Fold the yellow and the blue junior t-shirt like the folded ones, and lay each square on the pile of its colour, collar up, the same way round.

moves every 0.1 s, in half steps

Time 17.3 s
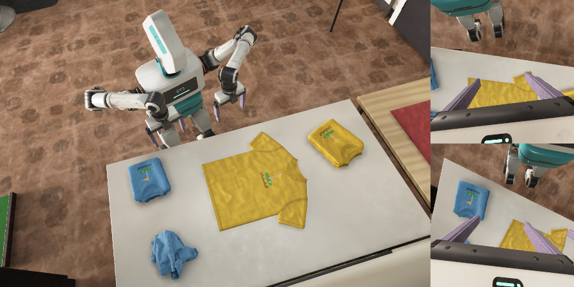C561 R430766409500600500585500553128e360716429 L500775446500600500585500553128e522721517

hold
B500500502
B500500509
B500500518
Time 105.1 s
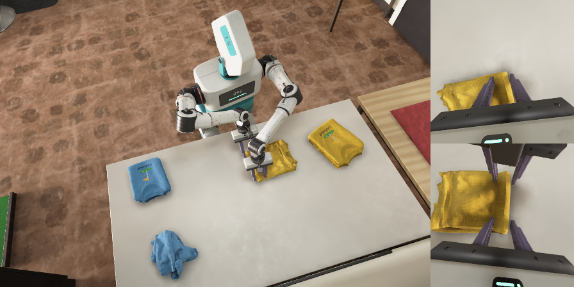C561 R524831415518591462403509476046e454734410 L535831383511598485403507478045e571754454

R500506498 L500504498
L500504500
R500506500502500500492 L502504500500498500493
hold
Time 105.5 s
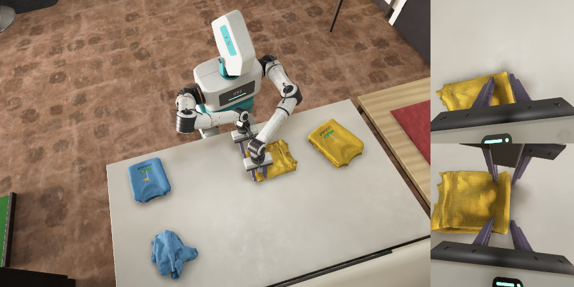C561 R524831415518591463403510476046e453735409 L535831383511598485403508477045e571754454

hold
hold
L500504498
R498508498 L500506498
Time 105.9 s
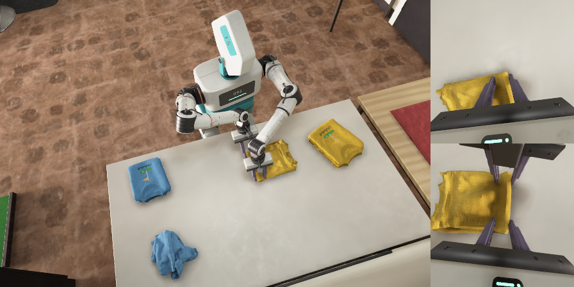C561 R524831415519591463403510476038e453735409 L535832383511598485403508477038e571754454

R498508498500502502492 L500506500500502500492
hold
L500506498
hold
R498508500500500502492 L500506500500500500492
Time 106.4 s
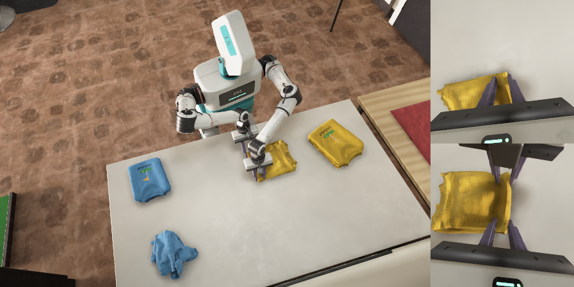C561 R525831415519591463403510476031e453735409 L535832383512598485403508478031e571754453

L500508500
hold
R496510500
R496510500502500504492 L500508500502500502492
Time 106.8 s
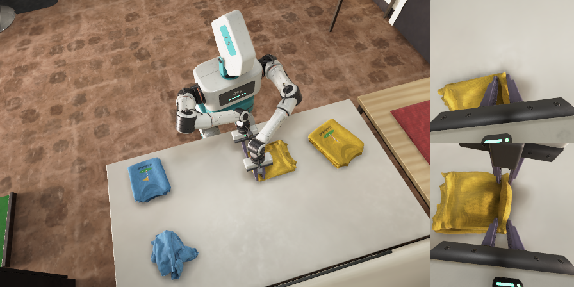C561 R525831415519591462403510476017e454735409 L535832383512598485403508478017e571754454

R498510500
hold
R496510500
R496510500500500502491 L500508500500500500492
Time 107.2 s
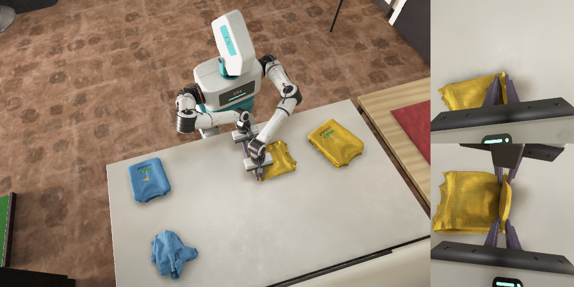C561 R525831415518591462403510476010e454735409 L535832383512598485403508478010e571754453

hold
L500506500
R498510500
R498510500502500502495 L500508500500500502495
R496510500502500502495 L502508500500500502495
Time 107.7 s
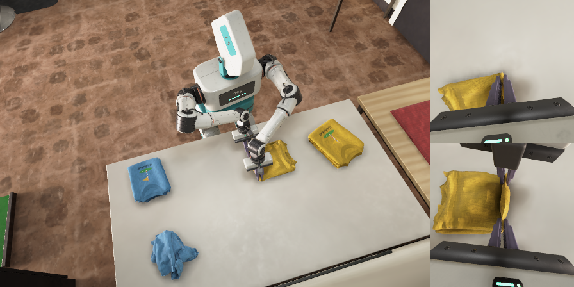C561 R525831415518591462403510476007e454735409 L535832383511598485403508478008e571754454

hold
R498510500
hold
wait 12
R504506502500498506500 L500502498500496500500
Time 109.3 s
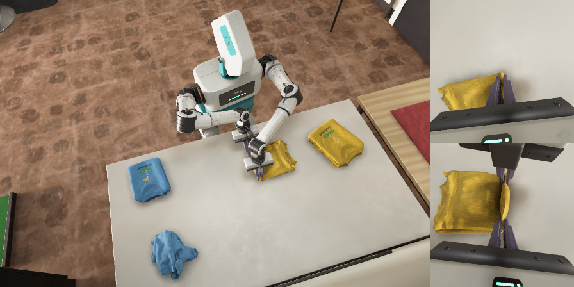C561 R525831415518591462403509476007e454735409 L535832383511598485403507478008e572754454

R510500504500496508500 L500494498500492502500
R512486504500496508500 L506482500500492504500
R514470504500494506500 L516466502500494506500
R518458506498494506500 L522456506498494506500
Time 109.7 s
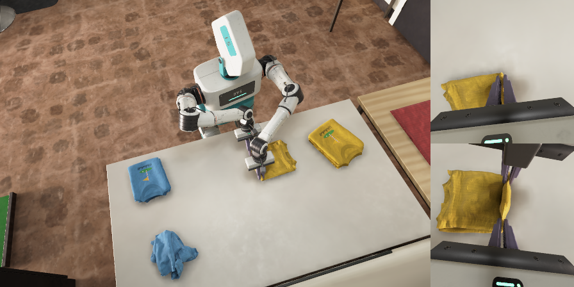C561 R527828416515592462404504473006e457733411 L537827383509599486404505473007e573752455

R520450506496494506500 L526450508498494506500
R526444506498494504500 L532444508500494506500
R530442506498494504500 L536440508500494504500
R536438506498494504500 L540438510500494504500
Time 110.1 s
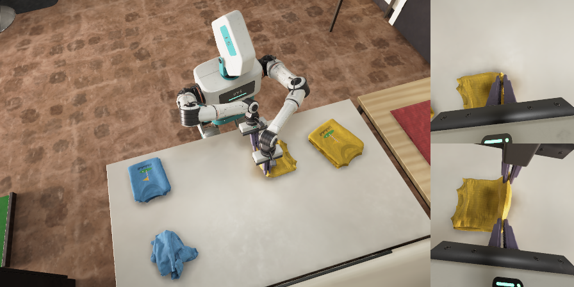C561 R533815417513591461405500468006e459729415 L544815385506599485405501468007e579747459

R540434508498494502500 L544434512500494504500
R542432508498494502500 L546432510
R540434510498496502500 L546432510500496502500
R538436508498496502500e524480530 L542436508500494504500
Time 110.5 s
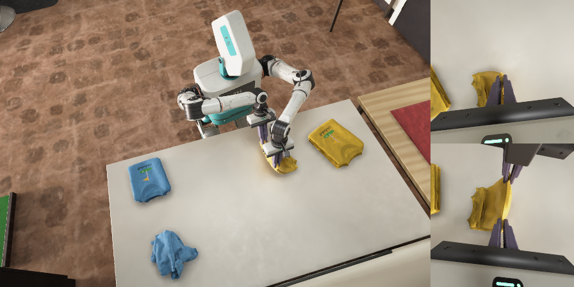C561 R542801419513591461406498465006e464725419 L554800387504599485406499465007e585741464

R534440504496494502500 L538440506500494504500
R524446500496492504500 L530446504500494504500
R514452496496492504500 L522452500500492504500
R506462490496490506500 L516460496498488506500
